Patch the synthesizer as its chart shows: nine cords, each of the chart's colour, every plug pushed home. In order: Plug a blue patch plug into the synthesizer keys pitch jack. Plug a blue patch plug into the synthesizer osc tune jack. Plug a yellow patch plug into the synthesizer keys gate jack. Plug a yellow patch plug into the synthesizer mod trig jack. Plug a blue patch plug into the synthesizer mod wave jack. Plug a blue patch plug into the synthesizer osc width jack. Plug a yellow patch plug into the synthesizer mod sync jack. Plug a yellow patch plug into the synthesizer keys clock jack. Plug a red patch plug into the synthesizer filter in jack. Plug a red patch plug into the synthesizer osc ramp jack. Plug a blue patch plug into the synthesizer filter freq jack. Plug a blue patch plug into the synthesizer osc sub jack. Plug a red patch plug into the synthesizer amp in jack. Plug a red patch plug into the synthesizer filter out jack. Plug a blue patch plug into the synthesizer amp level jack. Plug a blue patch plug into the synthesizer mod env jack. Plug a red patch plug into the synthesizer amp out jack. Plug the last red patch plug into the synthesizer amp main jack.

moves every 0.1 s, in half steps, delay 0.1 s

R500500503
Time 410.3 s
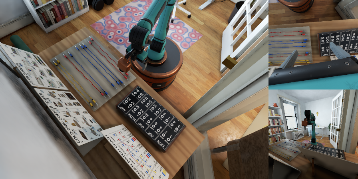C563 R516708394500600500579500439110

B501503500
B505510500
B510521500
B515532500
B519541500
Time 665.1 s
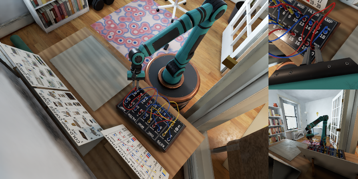C563 R519750372503583445400501495012

R502516500
R502512500
hold
R502502502
hold
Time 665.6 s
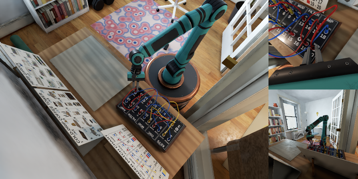C563 R519754371503582443400500495012

hold
hold
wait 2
R502506500
R502516500
R502526502
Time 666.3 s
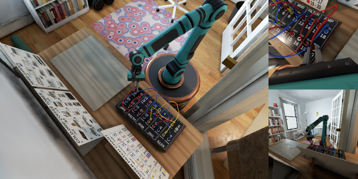C563 R519755371503582443400500495012

R502532502
R502532500
R502534500
R500526500
hold
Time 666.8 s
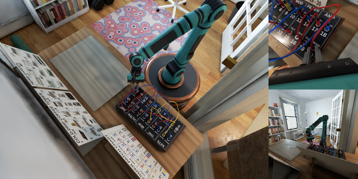C563 R519759372503581442400500495012

hold
R502512500
R502504500
R502498500
R502496500
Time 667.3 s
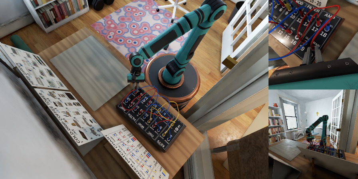C563 R519759371503582442400500495012

hold
hold
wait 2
R502496502500500500510
R502496502500500500506
hold
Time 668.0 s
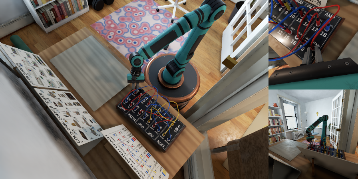C563 R519759371503582443400500495021

hold
R500494504
R500484508
R499470520
R500452534
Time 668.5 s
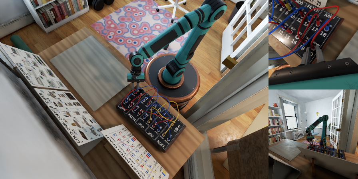C563 R519757373503582443400500495018

R500440552500500500503
R499432566
R498432580500500500504
R498434588
R498438594500498500505
